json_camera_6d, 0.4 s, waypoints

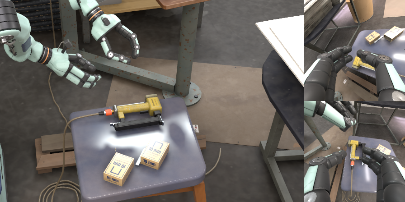R -214 -98 1774, 78 29 55, 26 66 -71, 44, tips 0 -34 177, 15 32 178, -15 32 178. L -80 -163 1795, 64 77 5, -74 64 -23, 12, tips 0 18 177, 15 -16 178, -15 -16 178. Camera 1852, 4 -73 -68
{"right": {"position": [-0.214, -0.098, 1.774], "rotation": [0.571, -0.695, -0.437, 0.256, 0.656, -0.709], "gripper": 0.044, "thumb": [0.000, -0.034, 0.177], "index": [0.015, 0.032, 0.178], "middle": [-0.015, 0.032, 0.178]}, "left": {"position": [-0.080, -0.163, 1.795], "rotation": [0.208, -0.105, -0.972, -0.738, 0.635, -0.227], "gripper": 0.012, "thumb": [0.000, 0.018, 0.177], "index": [0.015, -0.016, 0.178], "middle": [-0.015, -0.016, 0.178]}}

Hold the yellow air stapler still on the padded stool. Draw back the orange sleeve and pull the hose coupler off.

{"right": {"position": [-0.214, -0.100, 1.777], "rotation": [0.557, -0.692, -0.459, 0.249, 0.666, -0.703], "gripper": 0.044, "thumb": [0.000, -0.034, 0.177], "index": [0.015, 0.033, 0.178], "middle": [-0.015, 0.033, 0.178]}, "left": {"position": [-0.078, -0.163, 1.794], "rotation": [0.208, -0.107, -0.972, -0.736, 0.637, -0.227], "gripper": 0.012, "thumb": [0.000, 0.018, 0.177], "index": [0.015, -0.016, 0.179], "middle": [-0.015, -0.016, 0.179]}}
